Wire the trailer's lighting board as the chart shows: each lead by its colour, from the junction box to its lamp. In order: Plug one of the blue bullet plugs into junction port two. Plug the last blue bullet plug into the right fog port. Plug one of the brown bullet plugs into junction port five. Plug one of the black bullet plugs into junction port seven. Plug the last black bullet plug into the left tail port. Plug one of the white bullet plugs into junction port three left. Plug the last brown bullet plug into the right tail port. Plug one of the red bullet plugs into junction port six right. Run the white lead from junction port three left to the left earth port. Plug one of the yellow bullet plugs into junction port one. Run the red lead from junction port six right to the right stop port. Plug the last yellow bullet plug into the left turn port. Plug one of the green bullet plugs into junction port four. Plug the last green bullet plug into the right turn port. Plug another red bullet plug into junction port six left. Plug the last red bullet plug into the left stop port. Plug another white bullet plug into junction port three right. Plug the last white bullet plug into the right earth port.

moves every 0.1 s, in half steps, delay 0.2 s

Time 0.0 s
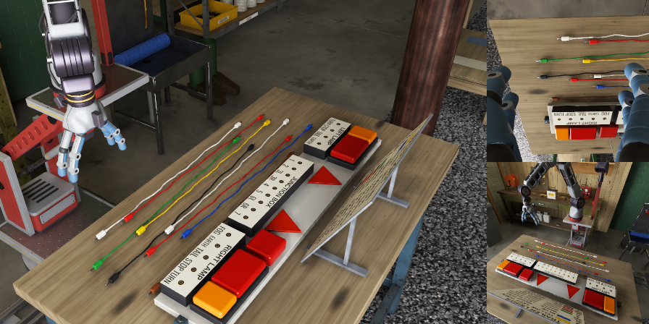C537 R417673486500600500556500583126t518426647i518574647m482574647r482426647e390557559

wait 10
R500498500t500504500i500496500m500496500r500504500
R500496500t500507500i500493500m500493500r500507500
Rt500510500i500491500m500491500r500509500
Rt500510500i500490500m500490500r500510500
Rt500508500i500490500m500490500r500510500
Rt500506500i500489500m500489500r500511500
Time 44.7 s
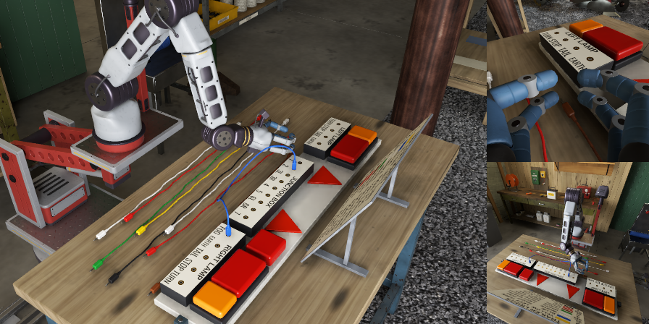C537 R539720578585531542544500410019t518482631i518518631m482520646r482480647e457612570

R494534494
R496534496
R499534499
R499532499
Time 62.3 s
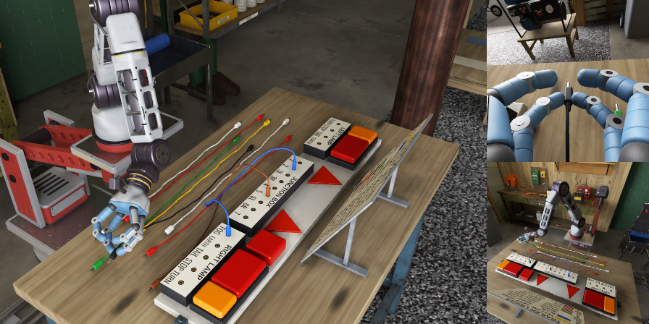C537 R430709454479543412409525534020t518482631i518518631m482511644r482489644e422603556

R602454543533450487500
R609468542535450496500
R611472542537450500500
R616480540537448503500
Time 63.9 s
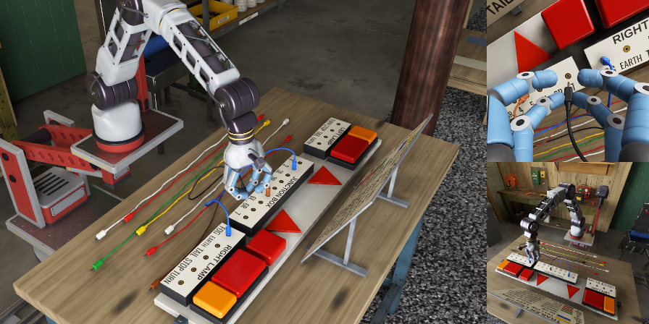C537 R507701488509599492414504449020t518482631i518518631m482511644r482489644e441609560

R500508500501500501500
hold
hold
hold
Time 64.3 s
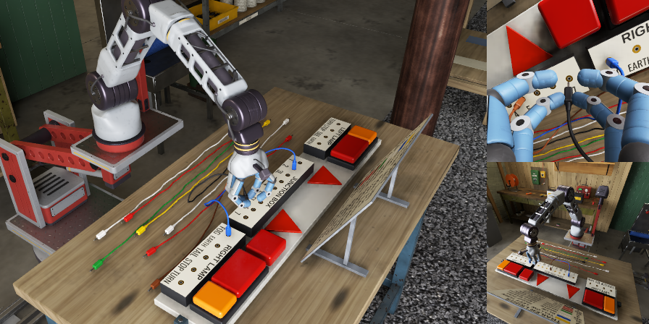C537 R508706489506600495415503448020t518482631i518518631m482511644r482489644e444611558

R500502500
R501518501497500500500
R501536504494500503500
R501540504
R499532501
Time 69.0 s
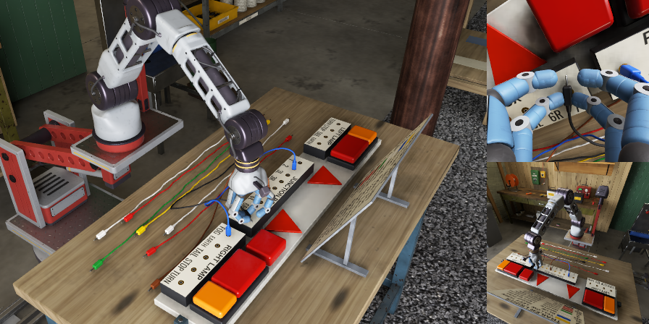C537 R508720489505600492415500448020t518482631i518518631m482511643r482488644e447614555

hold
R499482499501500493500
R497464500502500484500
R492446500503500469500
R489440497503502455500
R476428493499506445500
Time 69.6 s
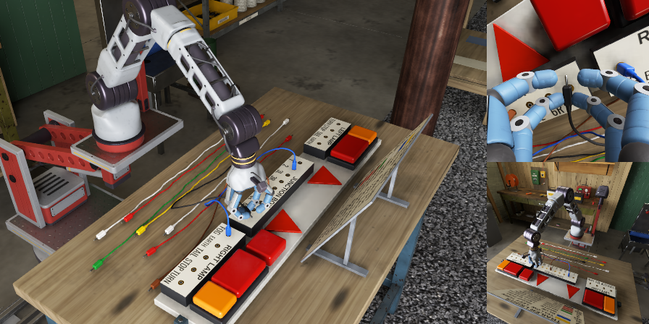C537 R507716489512599493415507448020t518482631i518518631m482511643r482488644e445612556

R465426487493512442500
R441436477485520445500
R424454468480528452500
R415472466479534465500
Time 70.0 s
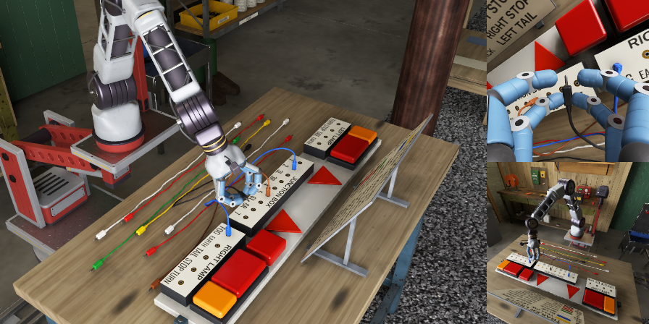C537 R503701487548587489421537452020t518482631i518518631m482511643r482488644e430602562

R418490466479536479500
R418500466479538487500
R408508458480544500500
R397514450484548510500
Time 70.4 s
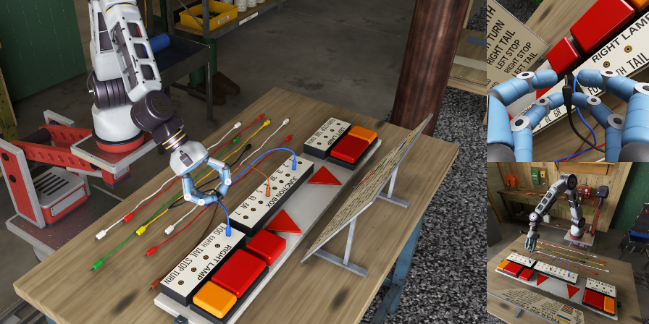C537 R486696480560572465421549464020t518482631i518518631m482511643r482488644e417596570

R394522447491550520500
R394526447496550524500
R398528446497550525500
R400532444498548524500
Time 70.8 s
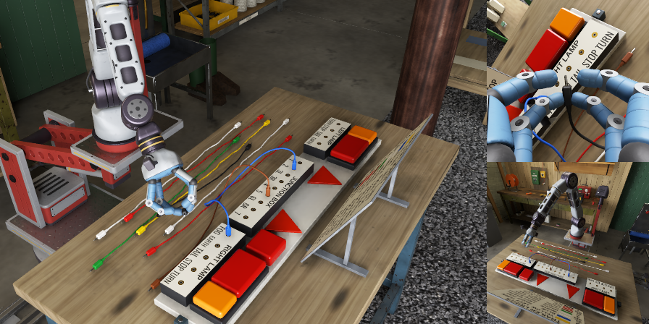C537 R465700469539571441409540488020t518482631i518518631m482511643r482488644e413594572

R404536446501546524500
R408540447504546524500
R418546449511544523500
R427550452521540519500
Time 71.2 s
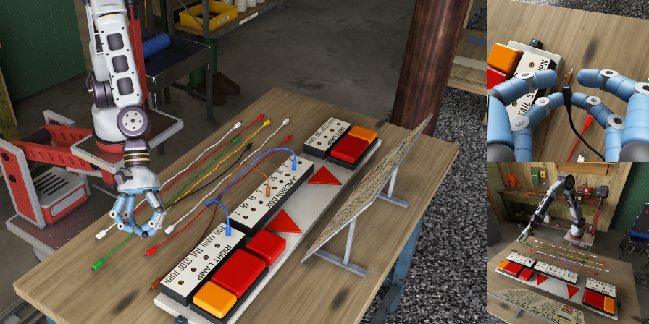C537 R443707458506575434405524519020t518482631i518518631m482511643r482488644e414597567

R439558456531534511500
R451570464538528502500
R463578472542524495500
R479574481540516489500
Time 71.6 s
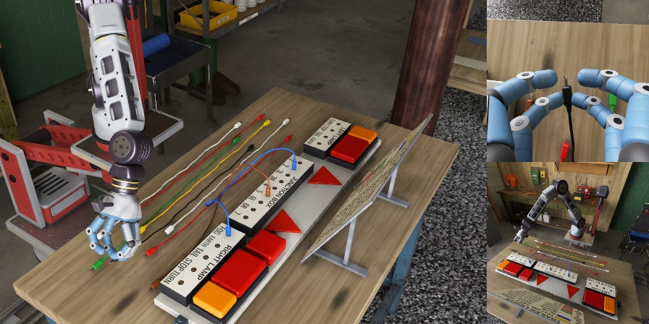C537 R428718449481584449412508546020t518482631i518518631m482511643r482488644e417604553

R493562490530510487500
R497546497517504492500
R499530499
R500514500
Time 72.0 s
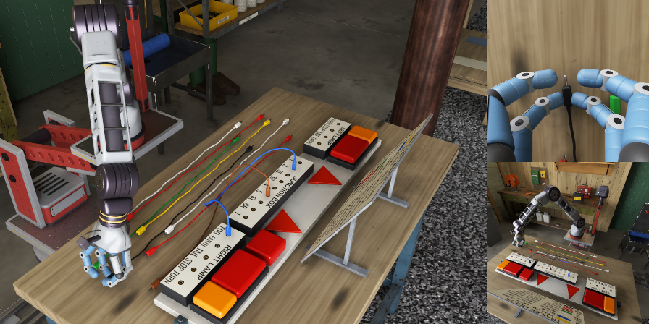C537 R424732446483595474417501557020t518482631i518518631m482511643r482488644e416616537

hold
hold
Rm500497498r500503498
Rm500509498r500491498
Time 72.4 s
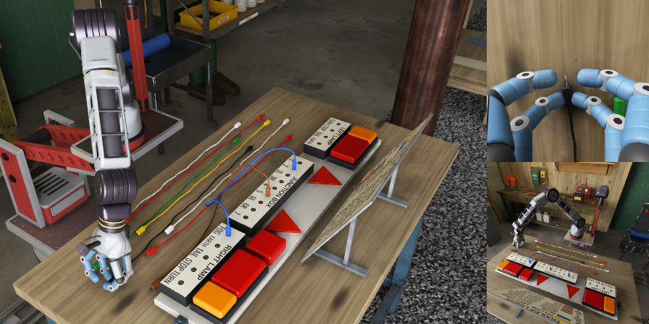C537 R424734446484595475417501556020t518482631i518518631m482511643r482489643e416618535

hold
Rm500509497r500491497
Rm500512500r500488500
Rm500511502r500486502
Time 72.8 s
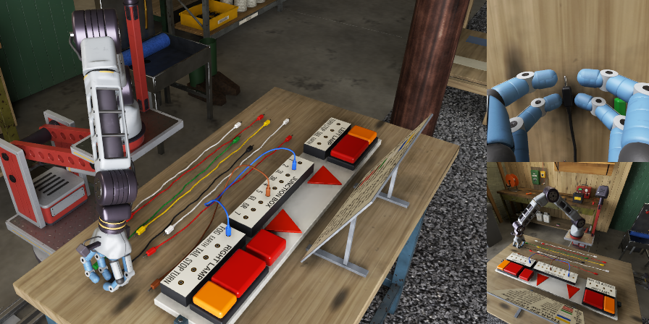C537 R424735446484595475417500556020t518482631i518518631m482517640r482483640e416618535

Rm500504504r500493504
Rm500495503r500503503
Rm500491503r500509503
R499506499m500491503r500509503
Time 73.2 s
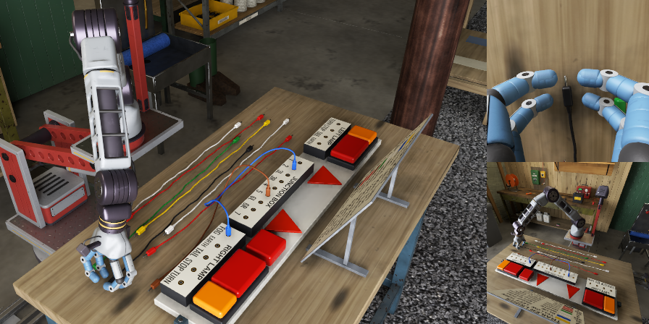C537 R424735446483595475417500556020t518482631i518518631m482525642r482474642e416618535

Rm500490502r500510502
Rm500492500r500510500
R499508501
R499492501499500501500
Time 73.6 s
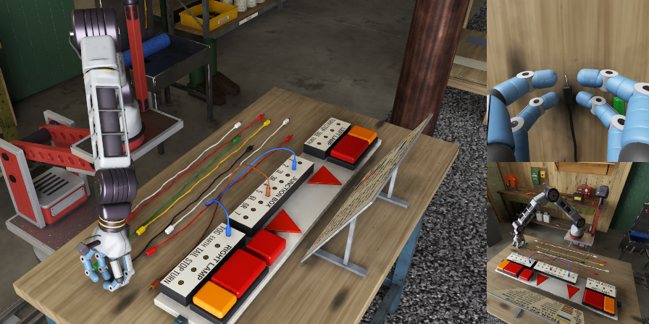C537 R424734446484595475417501556019t518482631i518518631m482516645r482482645e416618535

R499474501496502504500
R503464503490506518500m500509498r500491498
R507470504486508534500
R511476506480510545500m500509497r500491497
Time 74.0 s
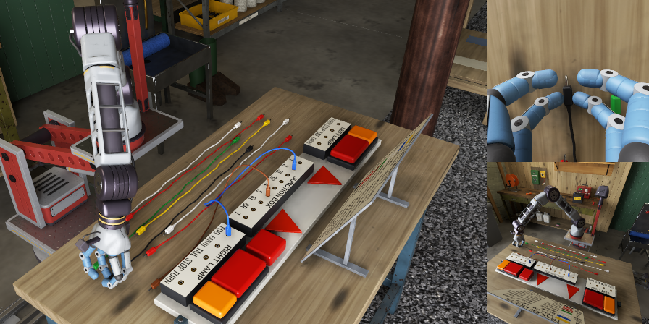C537 R424731446482595474418500557019t518482631i518518631m482513644r482487644e416617536

R510476504471510548500m500504502r500497502
R511478509463506548500m500500504r500500504
R510480510459500544500m500497503r500503503
R511480511455494539500m500497502r500503502
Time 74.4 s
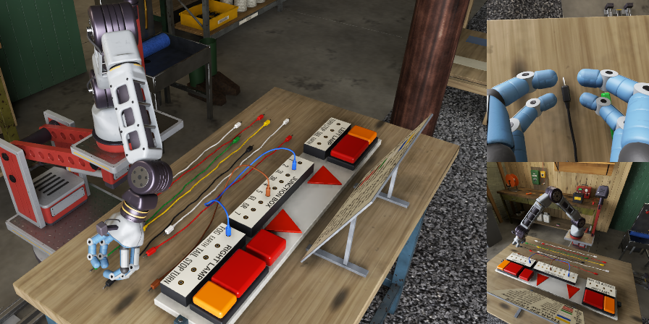C537 R425725447453579461424486564020t518482631i518518631m482523643r482478643e425616539

R508482511452490534500
R508484514449482525500m500499501
R507484516449476517500
R508488517455474508500
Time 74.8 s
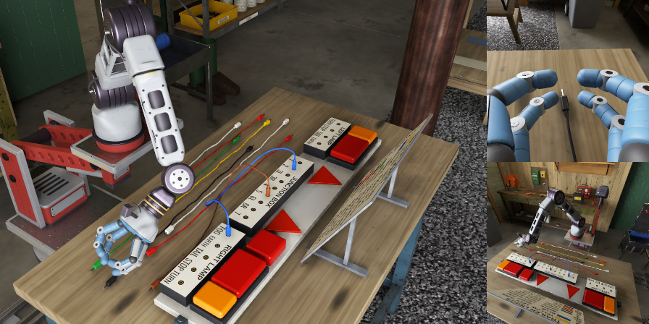C537 R426721449439549438425488565020t518482631i518518631m482520646r482480646e434618542

R506496514467478501500
R504508510483486500500
R501520504496494501500
R503518500
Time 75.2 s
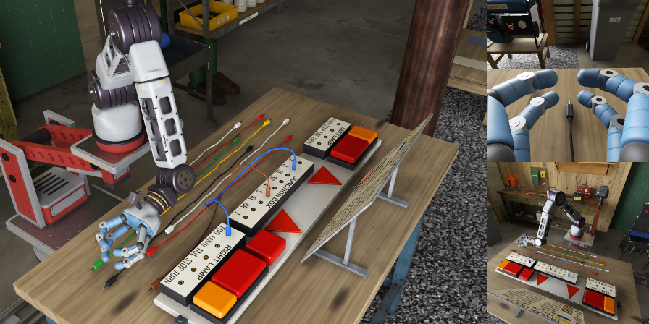C537 R428718452449526418415501553019t518482631i518518631m482519646r482481646e437619542

hold
R500500500
hold
R499504499
R493522493500502500500
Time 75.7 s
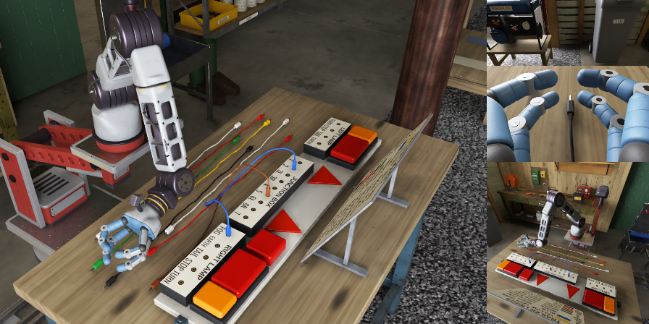C537 R428721452450526417415500552019t518482631i518518631m482519646r482481646e438621541

R487542487500504500500
R490548490
R496540496500502500500
R500530500
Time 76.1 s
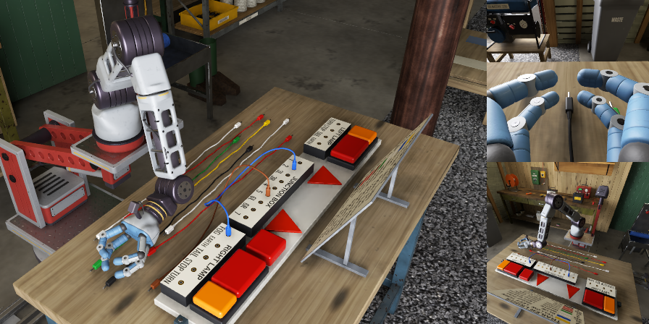C537 R427726450448526418416500554019t518482631i518518631m482519646r482481646e439624538

R500522500
R500510500
hold
hold
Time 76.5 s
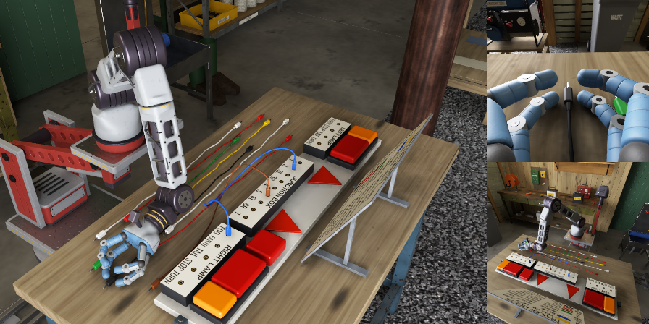C537 R426732450448526419416500554019t518482631i518518631m482519646r482481646e440629534

Rm500490501r500510501
Rm500480492r500520492
Rm500480492r500520492
Rm500481491r500519491
Rm500481490r500519490
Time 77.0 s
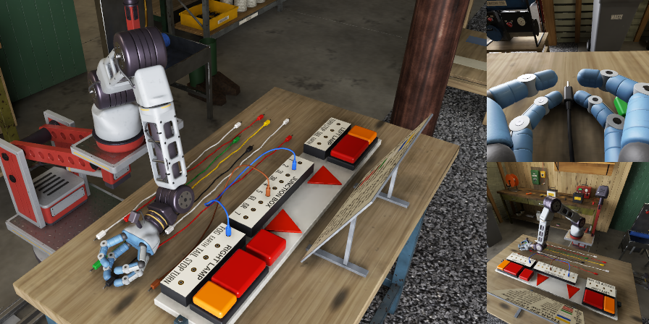C537 R426732450448526419416500554019t518482631i518518631m482512646r482488646e440629534

hold
hold
hold
hold
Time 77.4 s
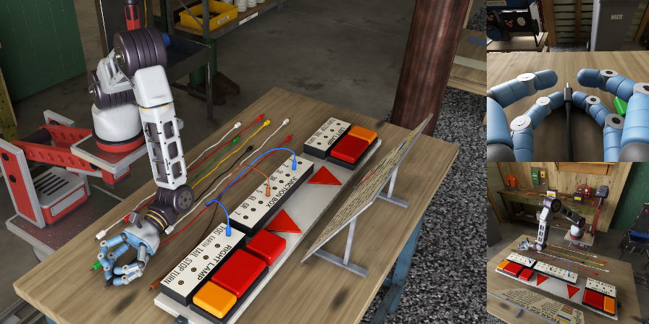C537 R426732450448526419416500554020t518482631i518518631m482511645r482489645e440629534

hold
hold
R500482500501498496500
R497460500500494489500
R493434501504488476500
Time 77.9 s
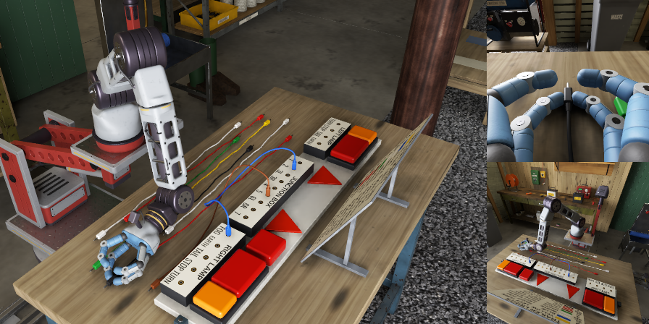C537 R426732450448526419416500554020t518482631i518518631m482511645r482489645e440629534

R493422501510480462500
R501406507516472453500
R515402513519466451500
R538406521523460455500
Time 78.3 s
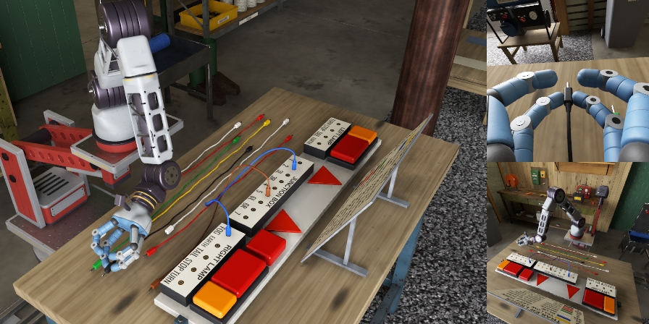C537 R426719450463539415412515545020t518482631i518518631m482511645r482489645e431616543

R559420529526456461500
R580440536533454470500
R590454537538452479500
R602464535540448483500
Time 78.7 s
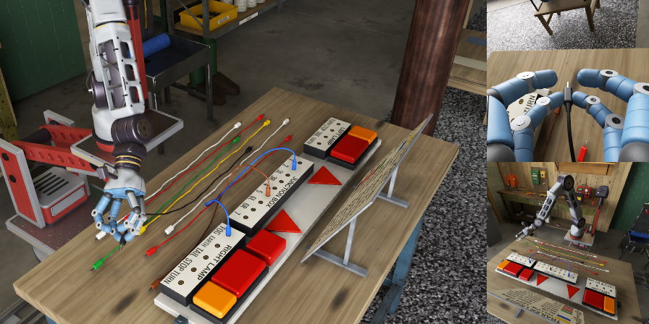C537 R436702455501558419410536524020t518482631i518518631m482511645r482489644e415597565

R604472535540448486500
R607478535541446493500
R606484533541446499500
R606490533542446506500
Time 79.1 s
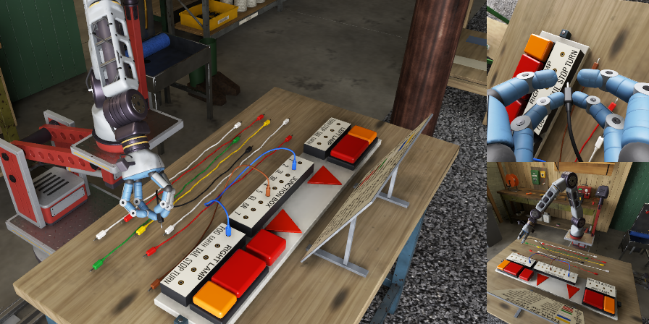C537 R456695464532576443409541503020t518482631i518518631m482511645r482489644e411594573

R609494533541448513500
R609498533538450521500
R609502536535452530500
R607506537532454536500
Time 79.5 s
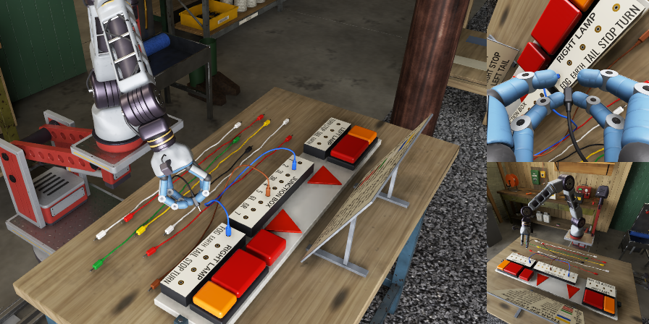C537 R478693473540589481409537481020t518482631i518518631m482511645r482489644e416597565

R606514539529458541500
R600528539527464547500
R590544537522470551500
R563558527518480544500
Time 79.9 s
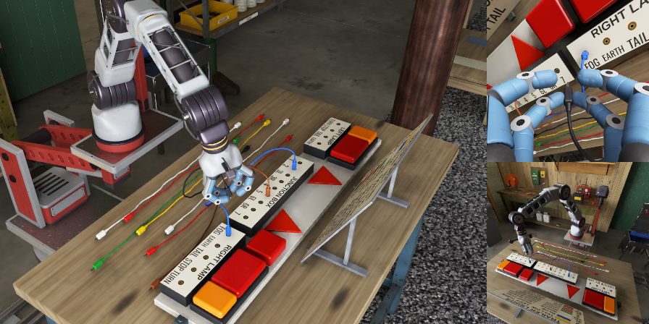C537 R498695481516598510411519459020t518482631i518518631m482511645r482489644e434610552

R537566514514488531500
R513556504508494517500
R504542501506498509500
R500518500
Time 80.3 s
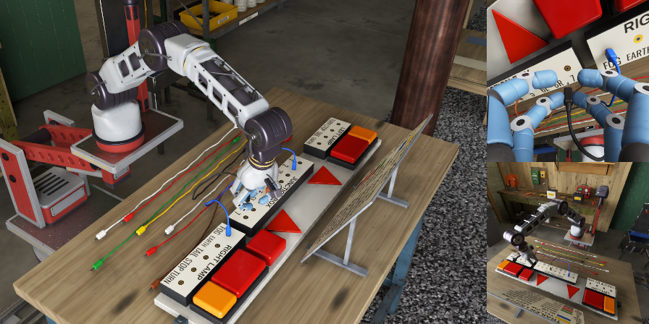C537 R509707486486597522414499449020t518482631i518518631m482511645r482489644e455630543

R500508500
hold
hold
hold
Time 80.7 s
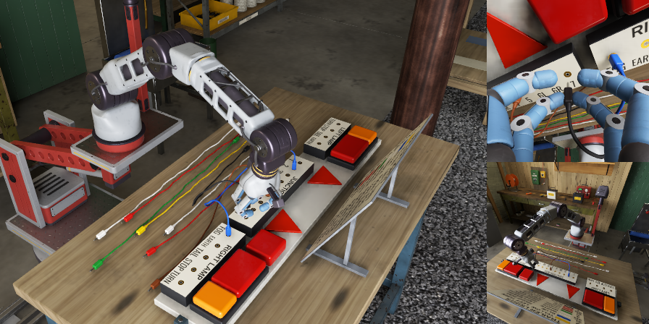C537 R509710487484596523414498448020t518482631i518518631m482511645r482489644e457634542

R497512506499500499500
R493526513496500499500
R494530511
R499528504
R500528500
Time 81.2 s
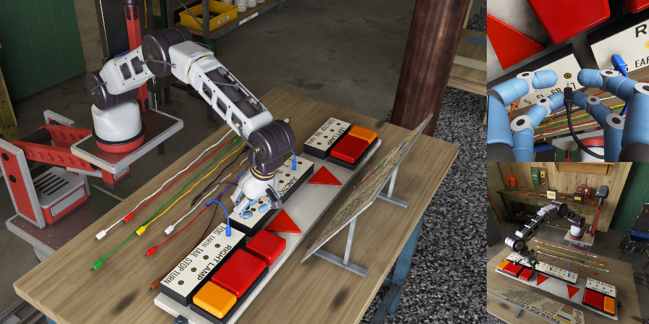C537 R508713488485596522414498448020t518482631i518518631m482511645r482489644e456632543

R499526501
R499526501
R500528500
R499528501
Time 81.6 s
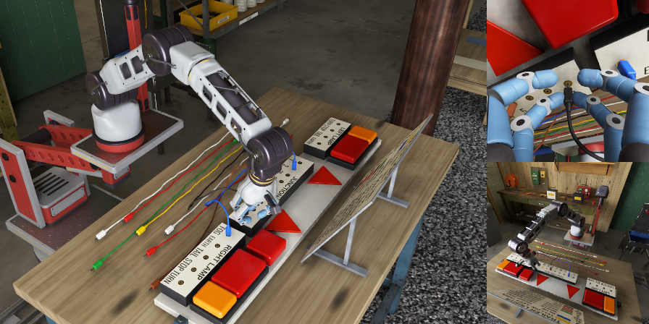C537 R508718488485597521414498448020t518482631i518518631m482511645r482489644e457632543

R500528503
R500522503
hold
R499512501
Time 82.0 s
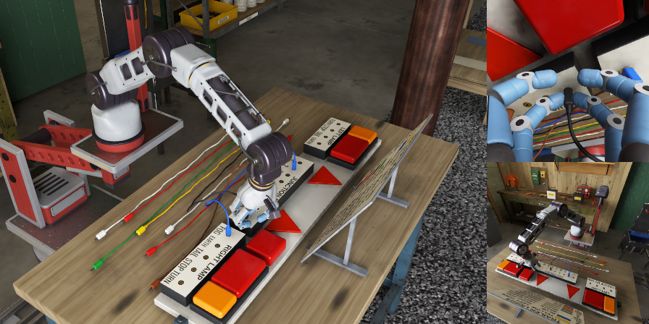C537 R508722488485596521414498448020t518482631i518518631m482511643r482490643e457634542

R500506500
R500506500
hold
hold
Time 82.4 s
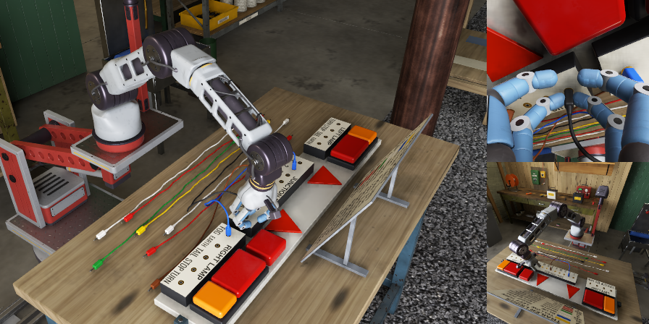C537 R508722489485596522414498448020t518482631i518518631m482512643r482490643e457634542

Rm500510499r500491499
Rm500509498r500491498
Rm500509498r500491498
Rm500509501r500490501
R500498500m500502503r500496504
Rm500498503r500501503
